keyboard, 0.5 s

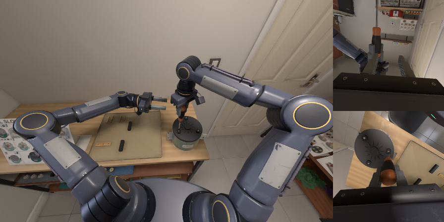R 75 405 367, 0 100 2, -81 1 -58, 28. L -11 404 420, 99 5 -11, 11 0 99, 48. Base. Camera 1593, 0 74 68, 100 0 0

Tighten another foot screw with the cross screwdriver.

R> f10 e9 x10
